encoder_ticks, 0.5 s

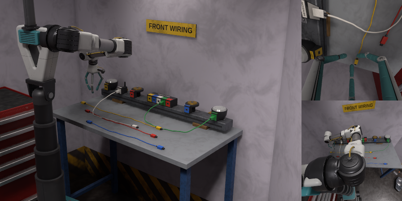R joints 77 13 -101 94 66 -65 -66, 575 129 113, 16 19 -97, -88 46 -6, 38, tips 0 -26 199, 22 13 199, -22 13 199. Torso joints 527. Base. Camera -1344 -1517 885, 81 50 -32, 52 -85 0
2920,2200,897,3121,2803,1306,1298,38,0,-26,199,22,13,199,-22,13,199,527,0,0,2048

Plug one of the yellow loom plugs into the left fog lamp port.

2886,2133,880,3005,2878,1383,961,39,0,-26,200,22,13,199,-22,13,199,527,0,0,2048
